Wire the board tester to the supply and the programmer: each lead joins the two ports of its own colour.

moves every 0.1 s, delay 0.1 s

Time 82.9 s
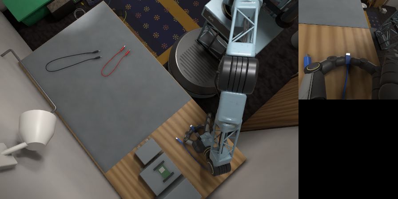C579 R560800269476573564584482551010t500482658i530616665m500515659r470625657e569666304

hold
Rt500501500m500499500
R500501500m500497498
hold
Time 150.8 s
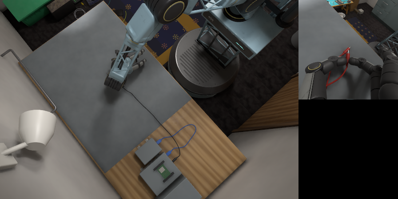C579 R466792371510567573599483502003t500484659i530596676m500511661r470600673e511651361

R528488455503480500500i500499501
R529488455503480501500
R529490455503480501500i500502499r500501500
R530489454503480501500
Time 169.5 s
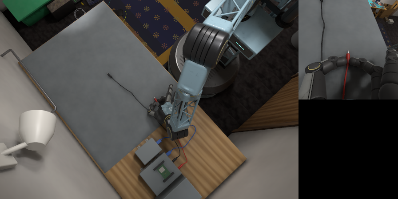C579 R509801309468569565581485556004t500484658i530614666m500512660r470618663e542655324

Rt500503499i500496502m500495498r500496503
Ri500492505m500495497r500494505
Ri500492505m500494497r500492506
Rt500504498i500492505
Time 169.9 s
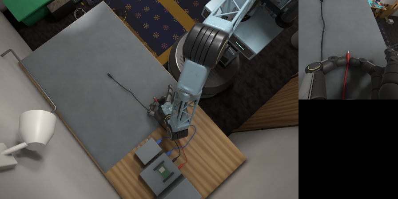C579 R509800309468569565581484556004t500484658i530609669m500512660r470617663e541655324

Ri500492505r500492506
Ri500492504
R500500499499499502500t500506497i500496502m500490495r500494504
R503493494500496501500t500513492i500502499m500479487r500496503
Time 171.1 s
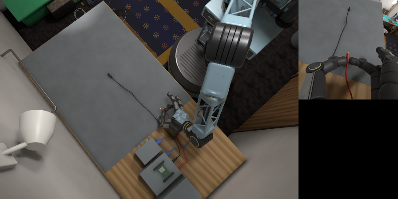C579 R519788291443566550553483583003t500485659i530590678m500512661r470603673e556646321

R519488472502481503500t500517488i500502499m500473480r500497501
R519490471501480503500t500520486i500502499m500470477
R519490471501480503500t500522484m500467473
R519491472501481503500t500524482m500464470r500497501
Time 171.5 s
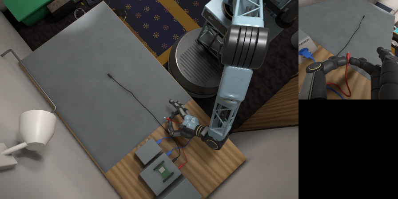C579 R526783279430562534530483594003t500485659i530593677m500512661r470600674e566643318

R520492470501481502500t500525481i500501499m500463468r500496502
R520494469501481502500r500496502
R521495468501480501500r500497501
R521496467502480501500
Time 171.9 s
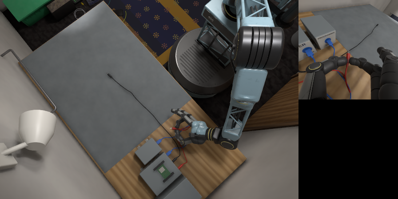C579 R534780266421560515505481598003t500485659i530594676m500512661r470596676e574641316

R522497465503481500500
R523500462504481500500
R524503461504481500500
R525506459505481499500
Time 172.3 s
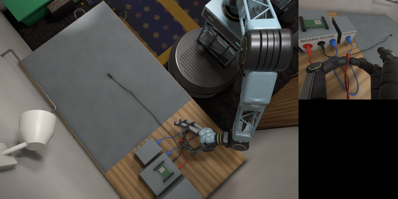C579 R543779251420559497479476595003t500485659i530594676m500512661r470594676e580641314

R526508457506482498500
R526510455508483498500
R525513453508483499500
R523514452508483500500
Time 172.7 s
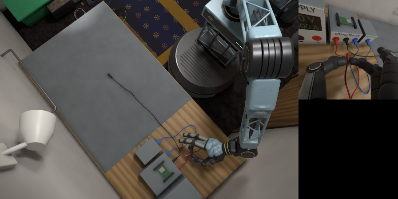C579 R553783233423562484457468584003t500485659i530594676m500512661r470594676e583646310

R519516454508484500500
R511515462506488500500
R503513472503492500500
R497509484501496500500
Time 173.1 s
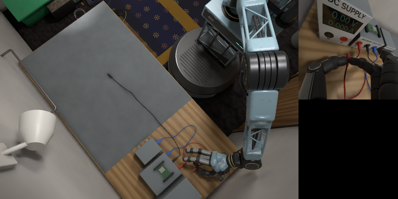C579 R560789216427564477442459571003t500485659i530594676m500512661r470594676e586656304

R495506492
R496502497t500524482m500464470r500499500
R497501499t500521485i500496502m500468475r500496502
R499500500t500518487i500492503m500472479r500492503
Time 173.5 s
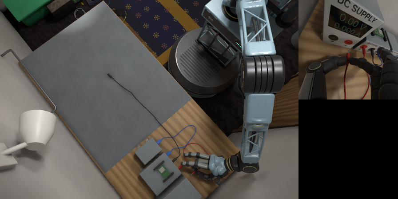C579 R559791213427564475441459569003t500485659i530594676m500512661r470594676e585660303

Rt500515490m500477484
Rt500512492i500498501m500480487r500498501
Ri500503499r500503499
Ri500505498r500505498
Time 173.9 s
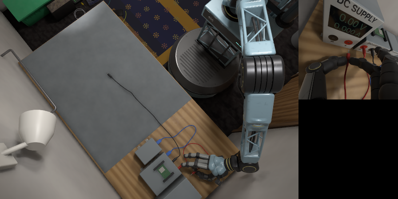C579 R559791213427564475440459569003t500485659i530588679m500512661r470588679e585660303

R498500499501500499500
R495499496502499498500i500504499r500504499
R493498493504499497500
R493498492505499496500
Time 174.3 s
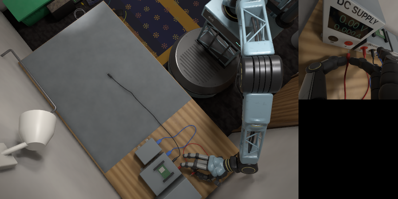C579 R557791212428566476439459568003t500485659i530593677m500512661r470593677e584660303

R493499493
R493500495
R495500496
R497499497
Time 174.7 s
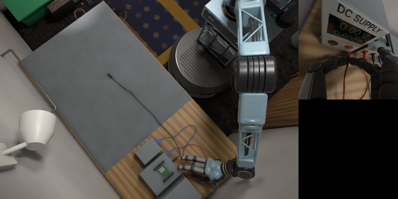C579 R555791209431569478438458566003t500485659i530594677m500512661r470594677e581662303

R497499498
R497499498
R497499498500499500500
R497499498
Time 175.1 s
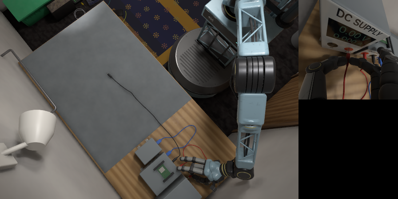C579 R554791208431569478438458566003t500485659i530594677m500512661r470594677e580662303

R497499498500499500500
R497500498
hold
R498499499t500514490m500478485r500500499
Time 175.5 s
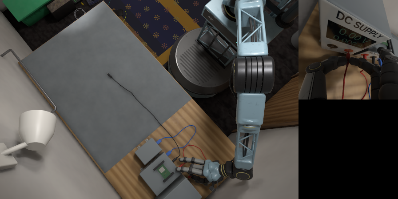C579 R553791207431569478437458565003t500485659i530594677m500512661r470594677e580662303

Rt500516489i500501499m500475482
Rt500518487m500471479r500501499
Rt500521485m500468475
Rt500523483m500466472
Rt500525481m500463468
R498499499500499500500
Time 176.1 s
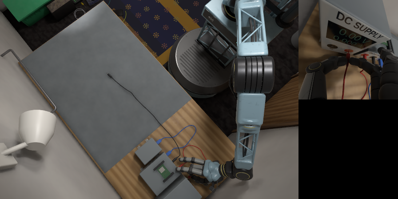C579 R553791207431569478437458565003t500485659i530595676m500512661r470594676e580662303

R497499499
R496499498
R495500497
R494499496500499500500
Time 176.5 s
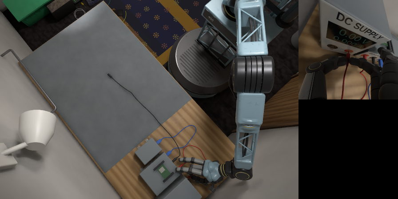C579 R553791207431569477436458564003t500485659i530595676m500512661r470594676e579662303

R494499496
R494499497
R493500496
R493499495
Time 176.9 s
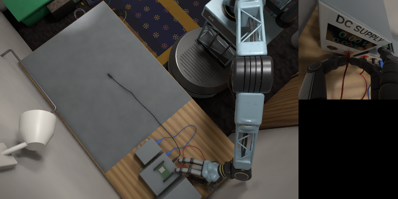C579 R552791206432569477435458564003t500485659i530595676m500512661r470594676e579662303

R493499495
hold
Rt500526479m500464471
Rm500466474
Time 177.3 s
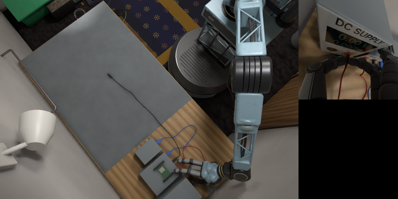C579 R551791206432569477435458564003t500484661i530595676m500510658r470594676e578663303

hold
hold
R497500498t500515490m500481489
R499500499500500500500t500499500m500499500
Rm500500501
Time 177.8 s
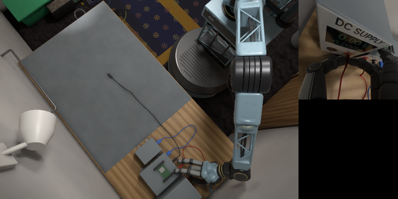C579 R551791206432569477435458563003t500484661i530595676m500510658r470594676e578663303

R500500500t500499500m500501500
Rt500499500
Rt500498500m500502500
Rt500494500i500502499m500505500r500502499
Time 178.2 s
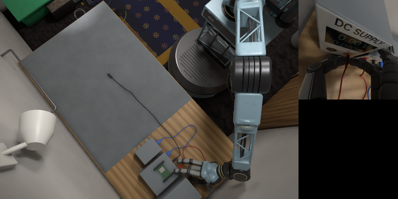C579 R551791206432570477435458563004t500483661i530595676m500511659r470594676e578663303

Rt500493499i500515492m500509501r500515492
R500501501499500503500t500495498i500517491r500520489
R500503502497500506500t500498498i500516490r500517490
R500505502496499510500i500515490r500514490
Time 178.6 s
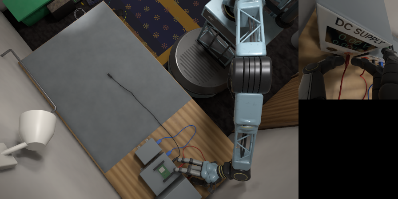C579 R551791206431569476436457564018t500477660i530607670m500518659r470607670e579663303

R498505502495499512500i500512491r500511491
R499505502496499512500i500508493r500508493
R500504502497499509500r500505496
R499502501498499506500i500505496
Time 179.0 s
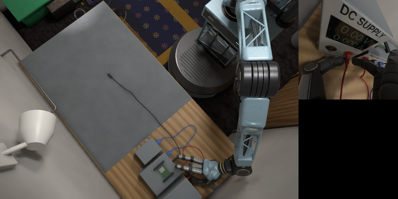C579 R551793206423557472441452565020t500477658i530621660m500520660r470622659e586666300

R500501501498499503500i500503497
R499501501499500502500i500503497
R500500501500500501500i500505496
Ri500503497
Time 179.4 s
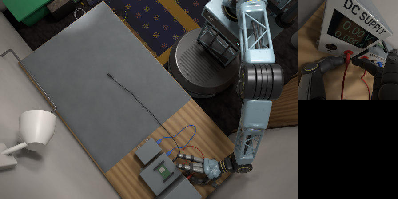C579 R550793207420551470443451566020t500477658i530619662m500520660r470625657e589668299

R500500500i500503497m500501500
Ri500505496
Ri500503497
Ri500504497
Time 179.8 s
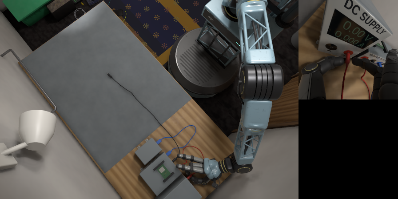C579 R550793207420551470444450566021t500477658i530620661m500521660r470625657e589668299

Ri500505496
R500499499i500505496
R501499499t500504499m500497500
Rt500505499i500501499m500495500
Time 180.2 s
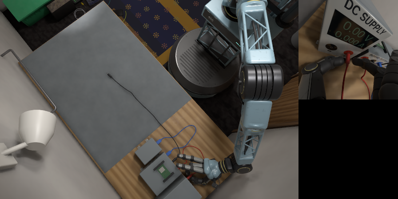C579 R550793206420551470444450566020t500477658i530624658m500521660r470625657e589668299

Rt500505500
Rt500504500m500495500
Rt500503500i500502498m500495500
Rt500499500m500495500
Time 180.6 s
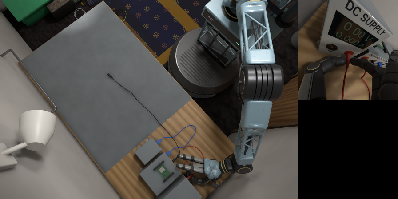C579 R551793206420551470444450566010t500482658i530623659m500515660r470625657e589668299

Rt500503498i500501499m500494497r500499501
Rt500512492i500499501m500480487r500494505
Rt500521486i500495504m500470476r500493506
Rt500522485i500492506m500467473r500492506
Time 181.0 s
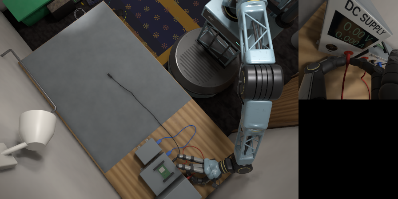C579 R550793206420551470444450566006t500483657i530621660m500513659r470621660e589668299

R500500499t500522486i500491507m500465472r500492506
R499500500i500492506r500492506
R498500500i500492505r500492505
R496500499r500492505
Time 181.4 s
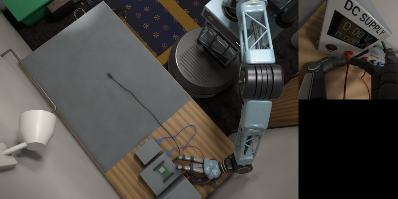C579 R550793206420551470444450566005t500485656i530612667m500513660r470613666e589668299

R495500497i500495503m500464471r500492505
R494500496i500493504r500492505
R492499495r500492504
R491499493
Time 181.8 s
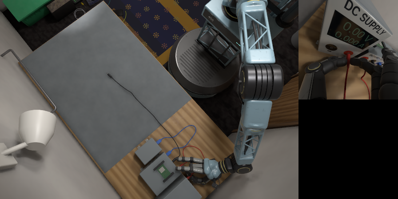C579 R550793206420551470443450566005t500485656i530603673m500514659r470602673e589669299

R490500493i500497501r500495502
R491500494
R490500493i500497501m500464472r500497501
R489500492i500496501
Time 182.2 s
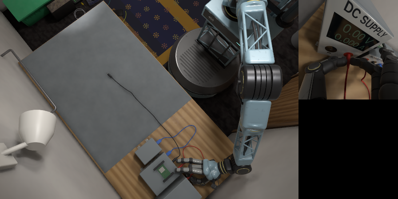C579 R549793205420551470443450566005t500485656i530598675m500514659r470596676e588669298

R488499491
R499500500
R499500501
hold
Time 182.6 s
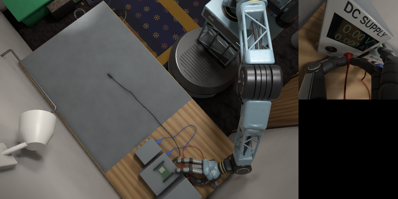C579 R549793205420551470444450566005t500485656i530594676m500513659r470594676e588669298

hold
R497501500
hold
R498500501
R499500502
hold
R500500502
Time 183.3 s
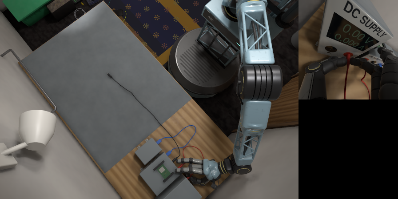C579 R549793206420551470444450566005t500485657i530594676m500513660r470594676e588669299

hold
hold
R500500500
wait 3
R500500501t500515491m500474483
Rt500504498m500493497
R500500502t500499500m500499500
Rm500501500
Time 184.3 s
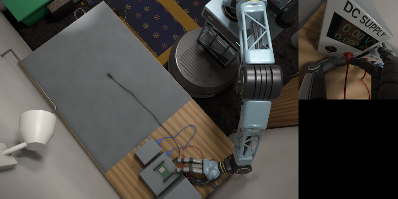C579 R550793206420551470444450566006t500484657i530594676m500514660r470594676e588669299

Rt500499499
Rm500500499
Rt500497499i500502499m500503499r500502499
Rt500495500i500513494m500505499r500513493
Rt500495501i500520489r500517491
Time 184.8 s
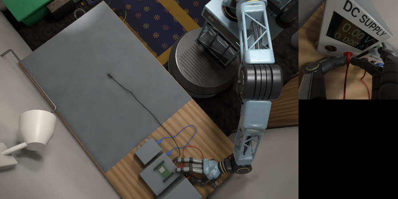C579 R550793206420551470444450566012t500481656i530596675m500516660r470595675e588669299

Rt500498501m500502500r500521487
Rt500500501i500515490r500517489
Ri500511491r500512491
R499500500i500508493r500506495
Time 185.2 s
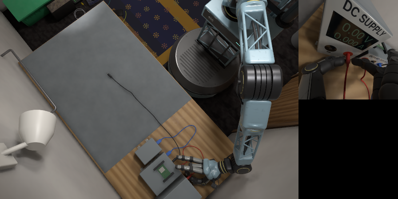C579 R549793206420551470444450566018t500478657i530619662m500519660r470620661e588669299

Ri500503497r500502498
R500498501i500503497
R503493503i500503497
R505485509499501500500r500505496
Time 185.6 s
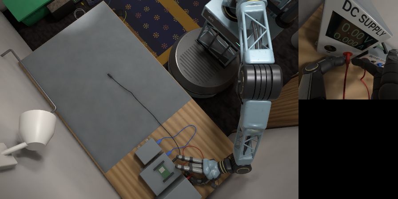C579 R549793206420551470444450566017t500479658i530619662m500519660r470621660e588668299

R502475523498505499500i500506494
R496469537497509498500t500497500m500503500r500503497
R486469548497513498500t500502497
R481474551496515497500
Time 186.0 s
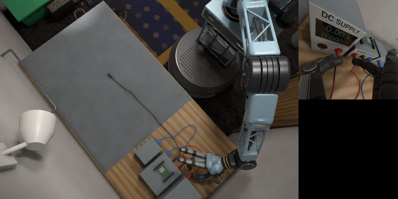C579 R550783216418551474448453571023t500474659i530619662m500521660r470625657e588659303

R480481549496516497500
R478483550495517498500
R476485551495517498500
R476486551495517498500
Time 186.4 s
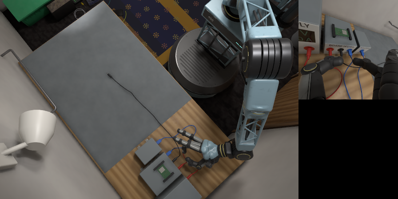C579 R541775236416553488463460584024t500475658i530619662m500522660r470625657e583647310

R475487551495518498500
R474488551495518499500
R472490549495518499500
R470490548496518499500
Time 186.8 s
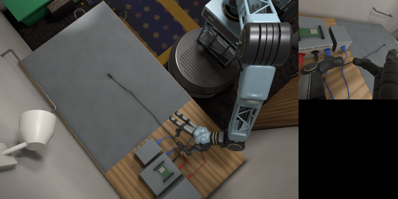C579 R532771257416555502482468593024t500475658i530619662m500522660r470625657e577638318

R468492548496518499500
R467494548496518499500
R466496547496518499500
R463497545497518499500
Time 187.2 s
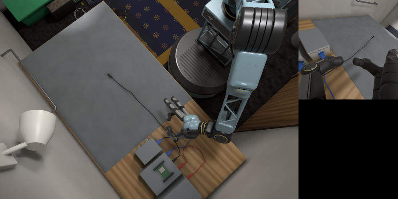C579 R519768276420556518504474597024t500475658i530619662m500522660r470625657e571632325

R461499543497518499500
R460501542497518499500
R460502541497518499500
R458503540498518499500
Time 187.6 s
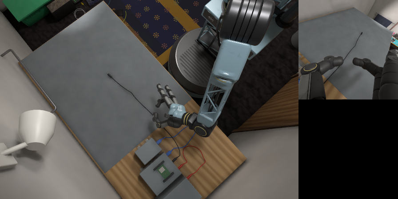C579 R504768294427559535527479594024t500475658i530619662m500522660r470625657e562630331

R456505538498518498500
R455506536498518498500
R454508535498518498500
R453509534498517498500
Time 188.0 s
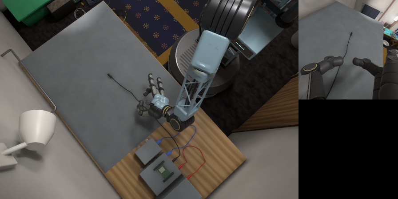C579 R487770309439562550550481585024t500475658i530619662m500522660r470625657e551631336

R453510533497517498500
R453511534497517499500
R454512534497517499500
R454514533497518499500
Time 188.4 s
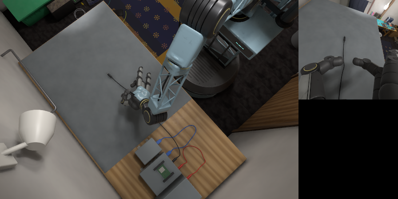C579 R469774323454565561568482571024t500475658i530619662m500522660r470625657e538637342

R455516533497518499500
R459520530497517499500
R469520523498514500500
R481517514498511501500
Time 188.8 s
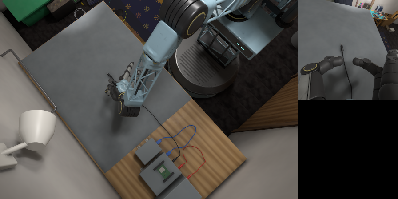C579 R452781335471568567583483553024t500475658i530619662m500522660r470625657e524647347

R491513506499506501500
R497509503499503501500
hold
hold
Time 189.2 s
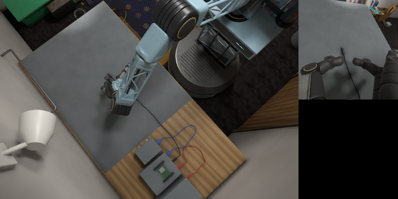C579 R448786338476569569588485545024t500475658i530619662m500522660r470625657e518654348

R500500500500500500500
hold
hold
R500500500
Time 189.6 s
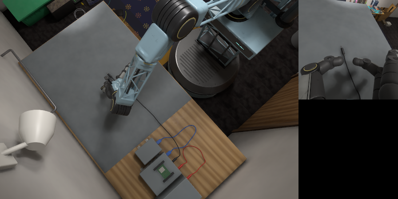C579 R448786338476569569588485545024t500475658i530619662m500522660r470625657e518654348

Rt500501500
R497504504t500502499m500497499r500499501
R493508509t500501500m500500501r500500501
R487516516500499500500t500502499i500505495m500497499r500499501
R484521519499498500500t500507497i500502498m500490495r500495504
R486523517t500501500i500506495m500499500r500500499
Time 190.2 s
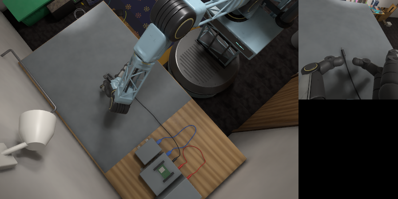C579 R446790341476569569588485546021t500476658i530619662m500521660r470625657e516656349

R490520512m500503502r500505496e494512499
R494515506500499501500i500507493r500508493e498510496
R497509502i500503497r500505496
R499504502i500502498r500502498
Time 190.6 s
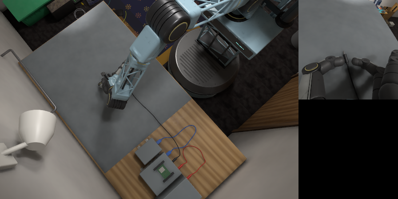C579 R441798346475569568587485547018t500478657i530623658m500520660r470623659e513661350

R499501501
R500500500i500504496
hold
hold
Ri500504496
